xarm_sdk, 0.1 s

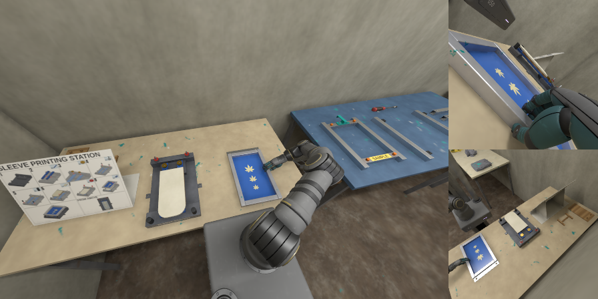R 401 -211 11, 1 32 -95, 3 95 32, 15, tips 16 40 101, 18 67 106, 2 68 106. Base. Camera 14 141 737, 62 -14 -77, -22 -98 0
arm.set_servo_cartesian([400.5, -211.0, 10.6, 161.5, 0.0, 178.0])
arm.set_gripper_position(160)
arm.move_thumb(15.9, 39.8, 100.7)
arm.move_index(17.8, 67.4, 105.8)
arm.move_middle(2.4, 67.8, 106.1)
base.move(0.0, 0.0, 0.0)

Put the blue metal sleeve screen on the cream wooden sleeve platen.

arm.set_servo_cartesian([400.3, -210.8, 14.0, 159.9, 0.1, 177.5])
arm.set_gripper_position(4)
arm.move_thumb(16.9, 61.8, 87.4)
arm.move_index(17.6, 41.2, 99.0)
arm.move_middle(3.2, 48.7, 99.4)
base.move(0.1, -0.2, 0.0)
